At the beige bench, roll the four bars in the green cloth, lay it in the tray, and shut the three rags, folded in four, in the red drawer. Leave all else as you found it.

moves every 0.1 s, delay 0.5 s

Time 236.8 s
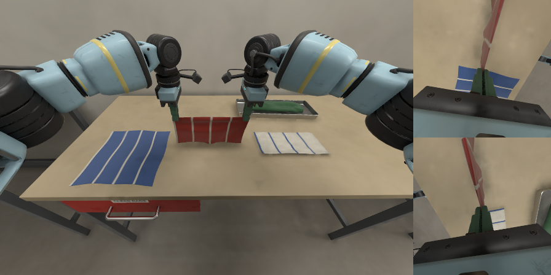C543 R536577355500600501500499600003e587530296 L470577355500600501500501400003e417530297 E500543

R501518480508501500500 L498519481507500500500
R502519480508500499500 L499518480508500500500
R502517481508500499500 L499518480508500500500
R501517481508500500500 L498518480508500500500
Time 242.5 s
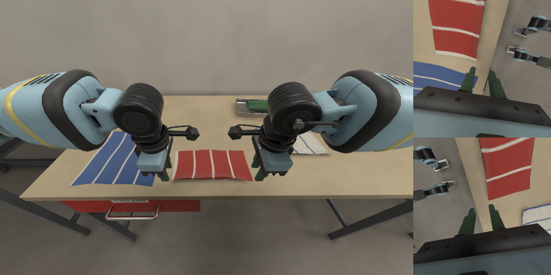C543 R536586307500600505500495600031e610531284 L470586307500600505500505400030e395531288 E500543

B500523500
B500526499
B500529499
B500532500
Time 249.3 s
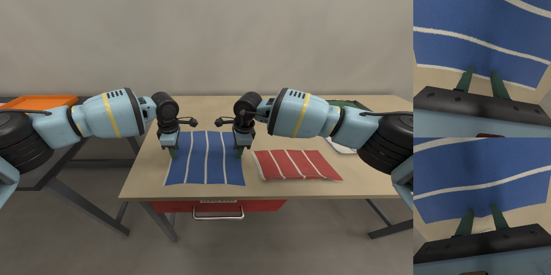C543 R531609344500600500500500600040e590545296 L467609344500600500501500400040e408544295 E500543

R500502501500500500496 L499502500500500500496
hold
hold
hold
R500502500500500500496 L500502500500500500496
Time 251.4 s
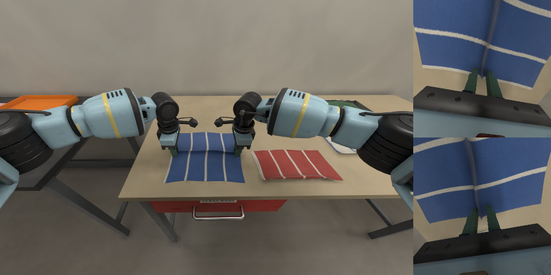C543 R531609344500600500500500600020e590545296 L467609344500600500500500400020e407544295 E500543

hold
hold
R500502501
R500502501499500499494 L500502500500500500494
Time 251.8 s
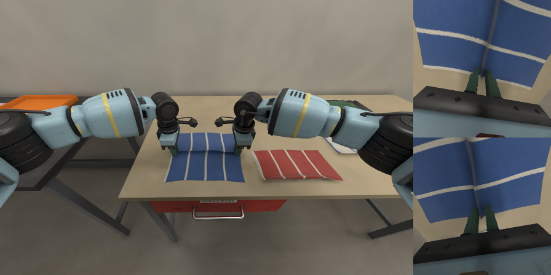C543 R531609344499600500500500600016e590545296 L467609344500600500500500400016e407544295 E500543

R500502500499500499494 L500502500500500500494
R500502500500500500500
L499502500499500500495
hold
hold
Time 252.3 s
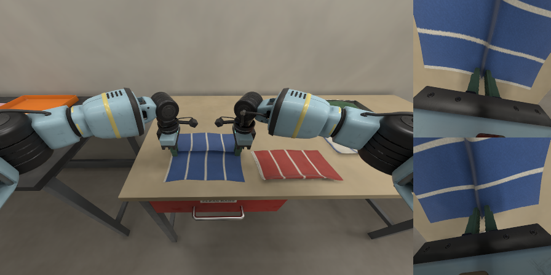C543 R531609345499600500500500600006e590545296 L467609344500600501500501400006e407544295 E500543

hold
hold
hold
hold
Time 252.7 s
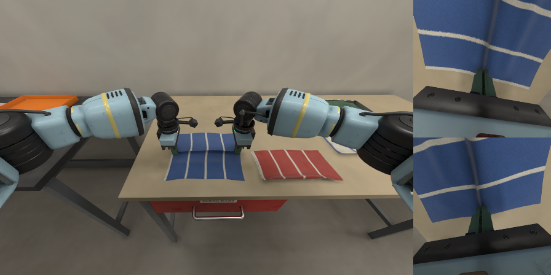C543 R531609345500600500500500600003e590545296 L467609344500600500500500400003e407544295 E500543

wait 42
R501497500 L500497500
R501490500e501491500 L499491500
R500481500 L499482501
R500475499 L499475500
R501470500 L499470501501499501500
R501468501 L499468502e501481499
R501468503 L499467503e502481499
R501468504 L499468504e503483499
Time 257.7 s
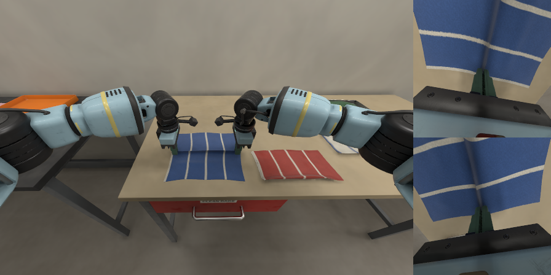C543 R531606344500600500500500600003e590541296 L467606344500600500500500400003e407542295 E500543

R501468506 L499469506
R501470509 L499471509
R501474516 L499474516
R501479522 L499478522
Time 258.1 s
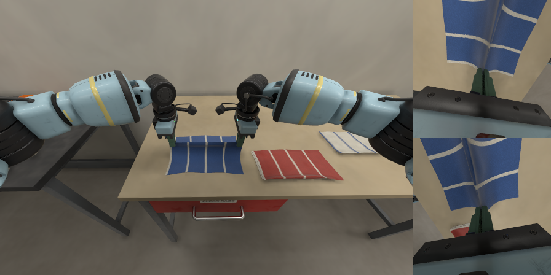C543 R531592345499600500500500600003e590535295 L466592344500600501501501400003e407535295 E500543

R501483523 L499483523
R501487519 L499487519
R501491513 L499490513
R501494508 L499494509
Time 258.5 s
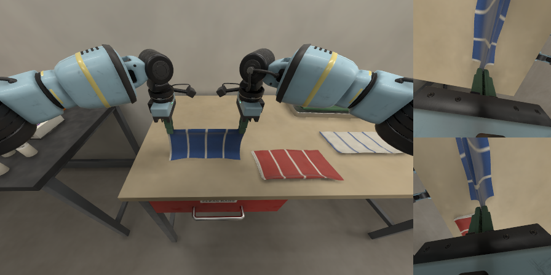C543 R531578348499600500500500600003e586529296 L466578348500600500501500400003e411529295 E500543

R501497504 L499498505
hold
L499500500
hold
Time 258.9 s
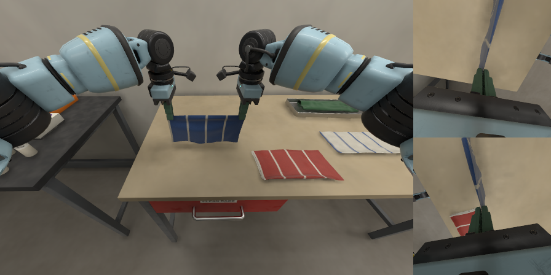C543 R531571357499600500500500600003e579527297 L466571356500600500501500400003e419527297 E500543

hold
hold
hold
hold
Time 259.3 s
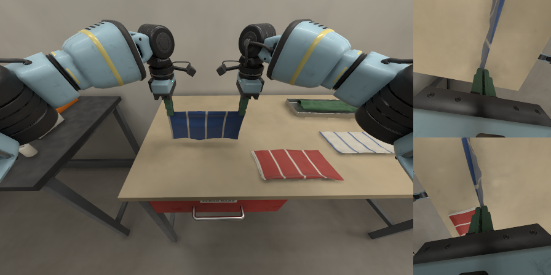C543 R532570358499600500500500600003e577526297 L466570358500600500501500400003e420526297 E500543

R501502500 L499502500
R501505499 L499505499
R501510498500500499500 L499510497
R501515495 L498515494e491503499
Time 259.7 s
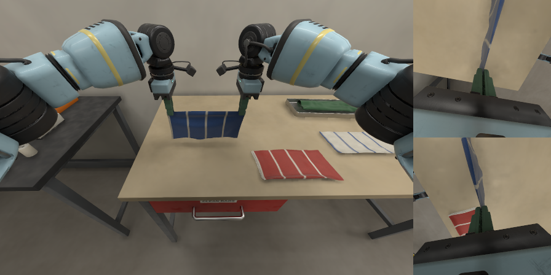C543 R531570358499600500500500600003e577526297 L466570358500600500501500400003e420526297 E500543

R501518491501499499500 L498518491501501500500
R501518487503500499500 L498519487503501500500
R501518482505500499500 L499519482504500500500
R502518480506500500500 L499517480506499500500
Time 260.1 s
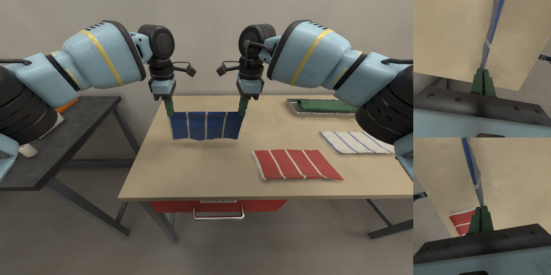C543 R532571358499600500500500600003e578527298 L466571358500600500501500400003e419527297 E500543

R502518479507500500500 L499517479507500500500
R501518480507500500500 L499518479507500500500
R501518481507500500500 L499519480507500501500
R501518480508501500500e517503493 L499519481507500501500
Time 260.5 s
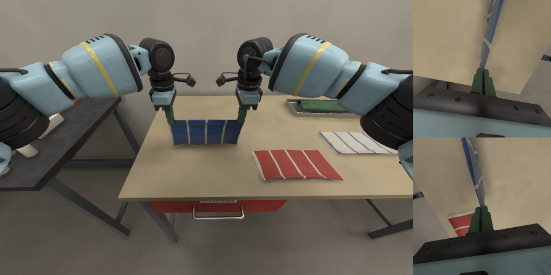C543 R531578353501600503499497600003e586530296 L466579353500600504500504400003e411530295 E500543

R502518480508501500500e517501492 L499519480508500500500
R502517480508500500500e515504493 L499518480508500500500
R501518480508500500500 L499517480508500500500
R501518480509500500500 L499517480509500500500e489503494
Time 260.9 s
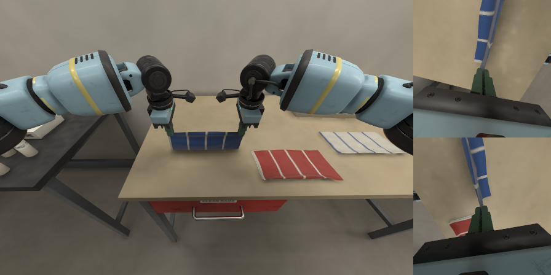C543 R531586345500599514499486599003e595533293 L466586344500599514500514401002e402533292 E500543

R501517480509500500500 L499517480509500500500
R501517480509500500500 L499517479509500500500
R501517479508500500500 L499517479509500500500
R501514479508500500500 L499514479508500500500
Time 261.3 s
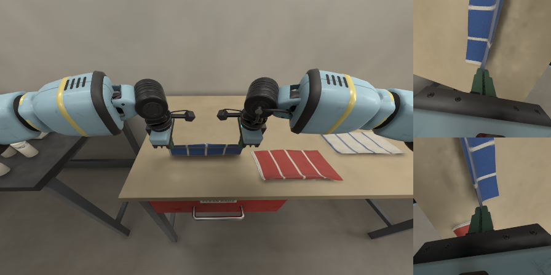C543 R532593336500596526499474596003e602534290 L466593336500597526500526403002e396536290 E500543

R501513478508500500500 L499512478507500500500
R501510479507500500500 L499510479507500500500
R501508483505501500500 L499509482506499500500
R501507487503501500500 L499506487504499500500
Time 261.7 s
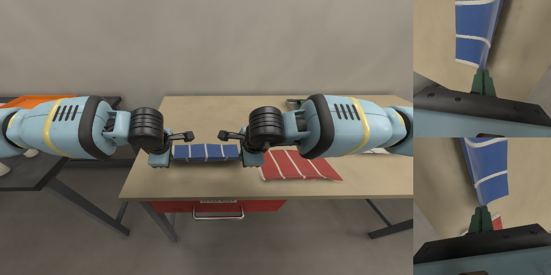C543 R532600328500592540499460592003e606538288 L466600328500592540500540408002e392538287 E500543

R500505491502500500500 L499504492502500501500
L500503495
hold
R501501499500500499500 L499501499500500500500
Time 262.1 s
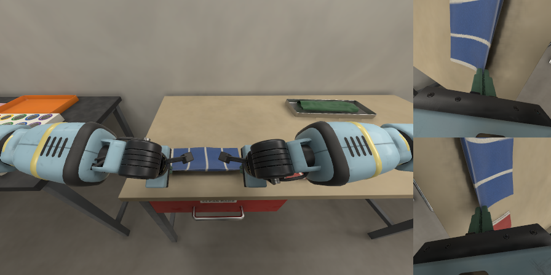C543 R532604320500587550499450587003e607542288 L466605319500587550500550413003e391542287 E500543

L499501499
hold
R501501498500500500511 L499501499500500500511
R501500498 L499500499
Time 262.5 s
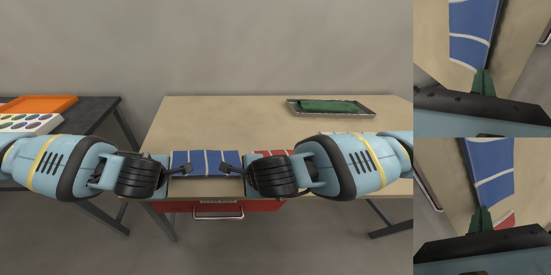C543 R532606317500585552499448585003e607543288 L466606316499585552500552415003e391543287 E500543

R500499498 L500499498
hold
hold
hold
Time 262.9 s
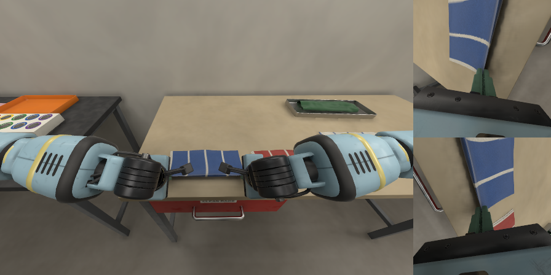C543 R532606317500585553499447585004e607543288 L466606316500585552500553415003e391543287 E500543

hold
hold
R499499498498500501503 L501498498498500500503
R499498496497500501500e499494500 L501497496497500500500
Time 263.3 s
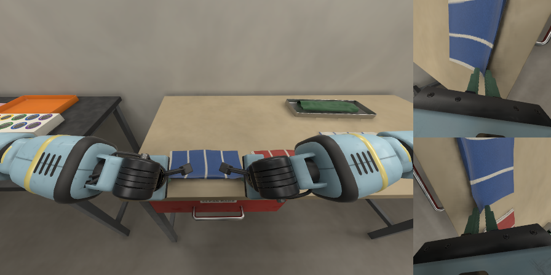C543 R532606316500585553499447585014e607542288 L466606316500585553500553415014e390543287 E500543

R500498495495500500500 L501498495495500500500e502494501
R500498493493500500500 L500499493493500500500
R500498493492500500500 L500498492492500500500
R500498492491500500500 L500498491491500500500
R500499490491500500500 L500499491491500500500
R500499489491500500513 L500499490491500500514
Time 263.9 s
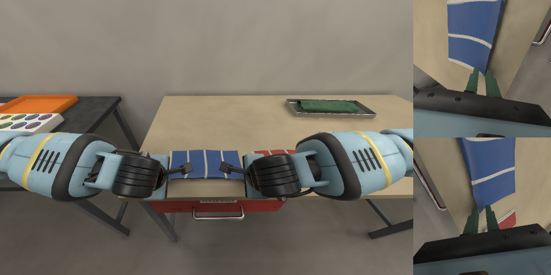C543 R532604315500587548499452587017e607540288 L466604314500587548500548413017e391541287 E500543

R500496490490500500500 L500496490491500500500
R500492492490500500500 L500492492491500500500
R500486495491500499500 L500485496490500500500
R500479498491500499500 L500479498490500500500
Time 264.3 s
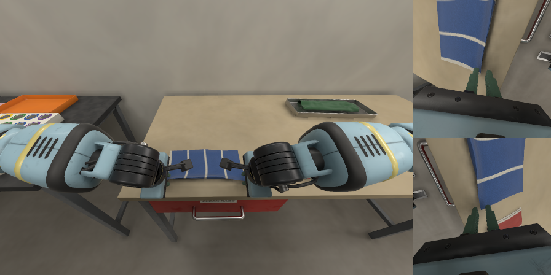C543 R532603311500593537500463593017e607539287 L466604310500593537500537407017e390539286 E500543

R500475500491500500500 L500476499491499500500
R500476499491500500500e499486499 L500476499491499500500e501485499
R500479499492500500500e497486500 L500478499492500500500
R500483499493500500500 L500483500494501500500
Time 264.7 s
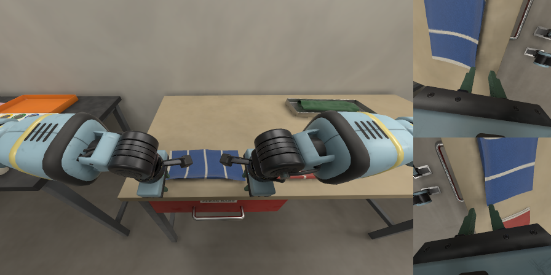C543 R532600307500597523499477597030e607537287 L466600307500597523500523403031e390537286 E500543

R500488500495500500500 L500489500495500500500
R500492500497500500500 L500492500
L500496500499500500500
R500499500
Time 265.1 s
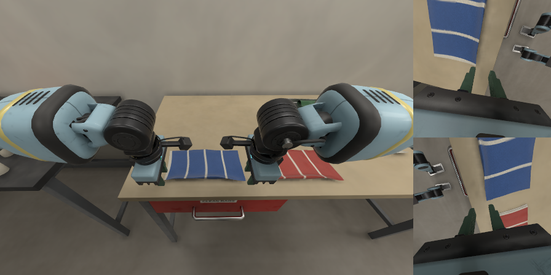C543 R532590307500600510499490600030e607531287 L466590307500600510501510400031e391532286 E500543

hold
hold
B497500500
B488501500
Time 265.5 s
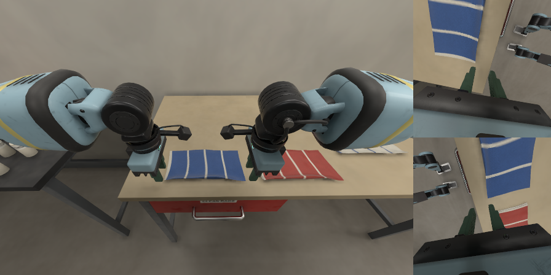C543 R532586307500600504499496600030e606530287 L466586307500600505501505400031e391530286 E500543

B474502500
B461502500
R500498496 B451503500
B444503501
B440503501
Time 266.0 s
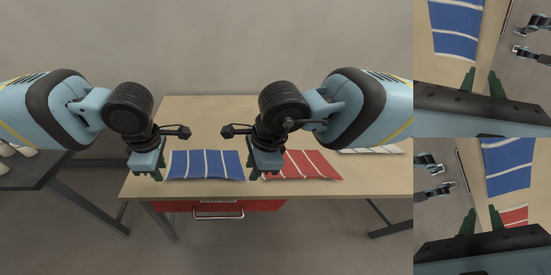C543 R531586307500600504500496600030e606529286 L466586306500600505501505400031e391530285 E500543

B439504500
B442504500
B448503500
B456502500
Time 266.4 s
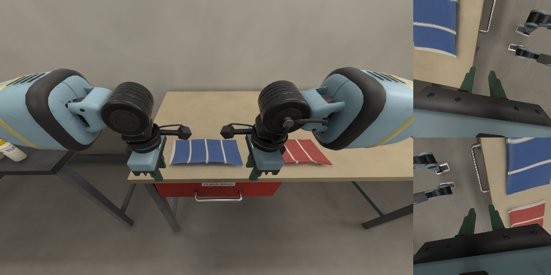C543 R532586307500600504500496600030e606530287 L466586307500600505501505400031e391530286 E500543

B466502500
B479501500
L500501502 B492501500
hold
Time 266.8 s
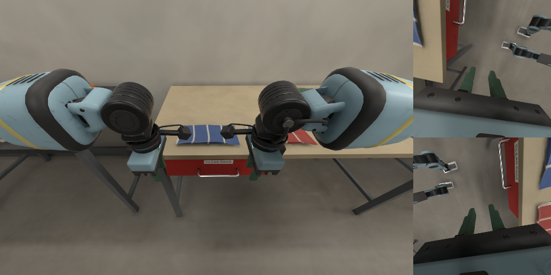C543 R532586307500600505500495600030e607530287 L466586307500600505501505400031e391530287 E500543

hold
hold
hold
hold
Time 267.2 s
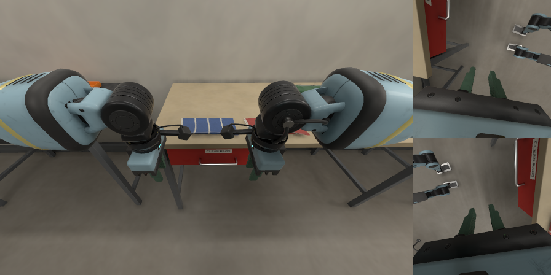C543 R532586307500600505500495600030e606530288 L466586307500600505501505400031e391530287 E500543

hold
hold
R497504504502500500520 L497499502500497500514
R494510508505500500500 L493498504500494500500
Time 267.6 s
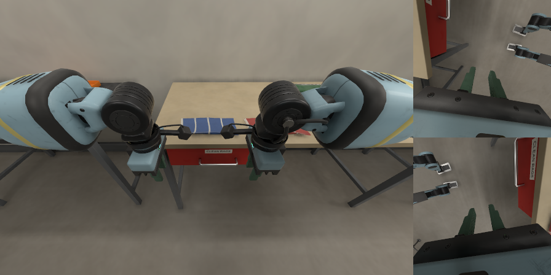C543 R532586307500600505500495600030e606530287 L466586307500600505501505400031e391530286 E500543

R490518515508500500500 L488497507499491500500
R486523520511500500500 L485495509499488500500
R483526523512500500500 L482494510499486499500
R483528524513500500500 L480494511499485499500
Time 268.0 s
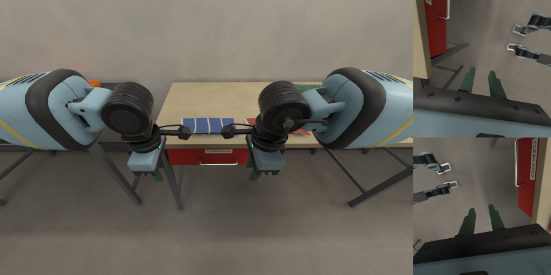C543 R531587308500600506499494600037e606530287 L466586307500600505502505400038e391530286 E500543

R483529525514500501500 L479494512499484500500
R483529526515500501500 L480494512499483500500
R486530526515500500500e483516508 L481494512499483500500
R488531526514500500500e483517507 L480494512499484500500
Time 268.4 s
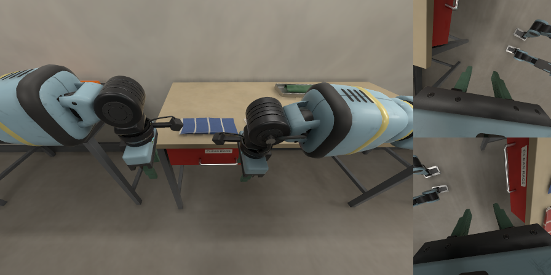C543 R526596316500598520499480598050e600534291 L459584310500600504520504402045e387530283 E500543

R489532526514500501500e486522505 L480494512499484500500
R491532525514500501500e486524504 L480495512499484500500
R493527523513500500500e487520503 L483495510500486500500
R494522518510500500500 L486496508500489500500
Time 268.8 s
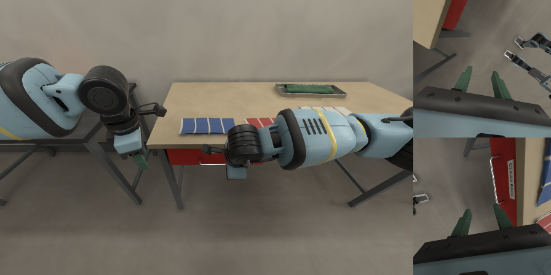C543 R519609327500591541499459591050e593542295 L450581316500600502544502410045e382530279 E500543

R496515513507500501500 L490496506500492500500
R498509508505500501500 L494498503500495500500
R499504504
L499500501
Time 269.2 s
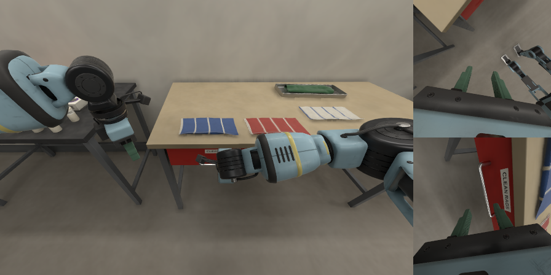C543 R515623338500581558499442581050e586551297 L442579321500600500564500423045e379530276 E500543

hold
hold
R500502502500500500484
R501505505
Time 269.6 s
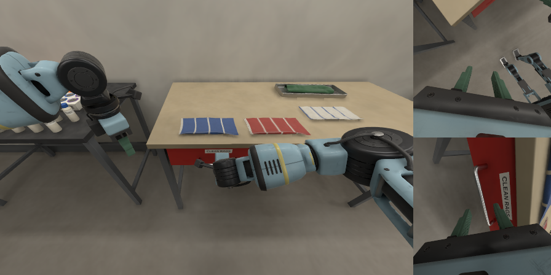C543 R513627342500577564500436577050e584555297 L439578322500600500570500429045e378530275 E500543

R501507508
R500509510
R500512511500500499500
R501513512
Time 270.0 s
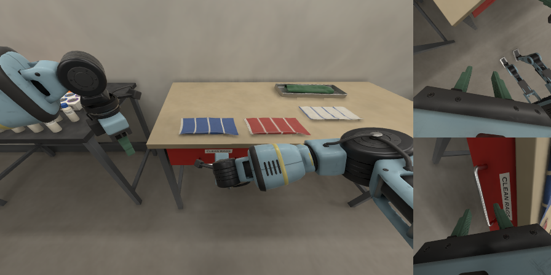C543 R513628342499577564500436577047e584555297 L439578323500600500570500429045e378530275 E500543

R501512512501500500500
R500512511
R499512510
R500509509
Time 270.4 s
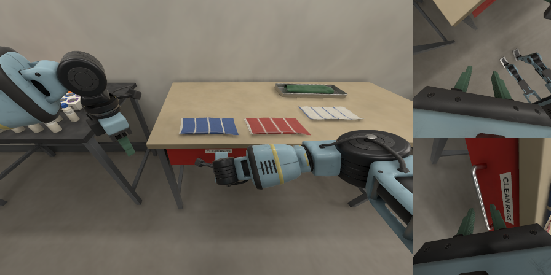C543 R514632347500577564499436577034e582558297 L439578323500600500570500428045e378530275 E500543

R500506506
R500504503
R500502501
hold
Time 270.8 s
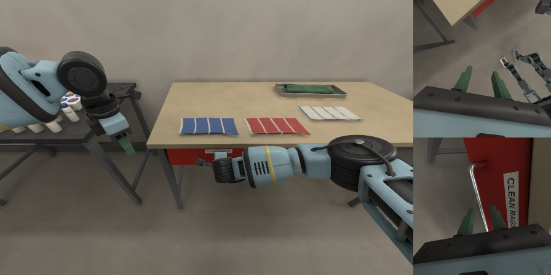C543 R514637352500576565499435576034e580561297 L439578323500600500570500428045e378530275 E500543

hold
R500500500500500500466
hold
hold
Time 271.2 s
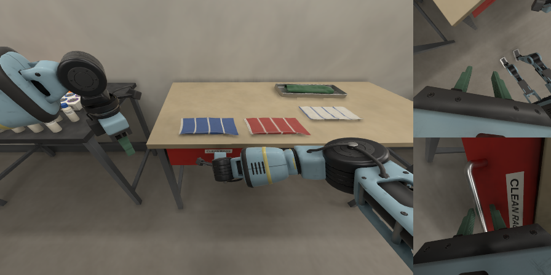C543 R514639353500576565499435576034e579562297 L439578323500600500570500428045e378530275 E500543

hold
hold
hold
hold
hold
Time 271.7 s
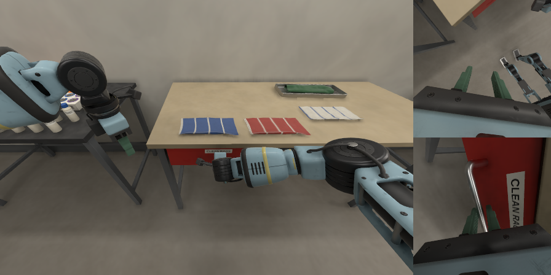C543 R514640353500576565499435576014e579562297 L439578323500600500570500428045e378530275 E500543

R500498498
R500498494
R500498486
R500498478e505499499
R500498472e505498499 L501499498
R500499472e505499499
R500499474
R500499475
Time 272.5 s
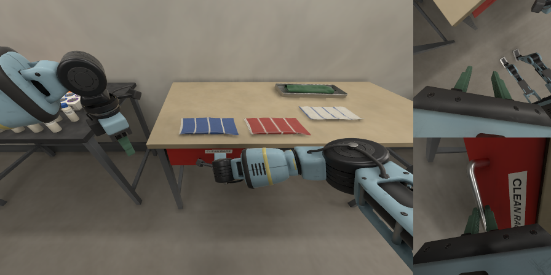C543 R514640351500576565499435576014e580563296 L439578322500600500570500428045e378530275 E500543

R500499474
R500499474
R500499474
R500499474
